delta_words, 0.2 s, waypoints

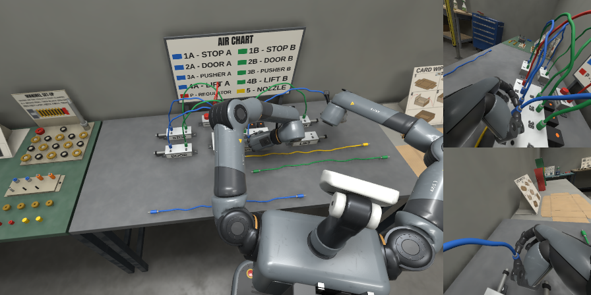R 466 750 806, -17 72 67, 99 10 14, 1, tips 16 34 108, 25 57 109, 6 45 63, -14 43 56. L 94 780 697, -35 63 70, 83 -14 54, 1, tips 17 -33 108, 25 -56 109, 6 -46 63, -14 -43 57. Base. Camera 854, -2 77 64, 100 3 0

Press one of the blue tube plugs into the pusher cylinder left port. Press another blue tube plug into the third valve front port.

R right 1 tipnear 2 tipleft 2 close 1t504513493i499486491m500500500r500500500 L left 1 down 5 away 7 tipnear 1 tipright 4 close 1t502489496i499512490m500500499r500501500 B500500500
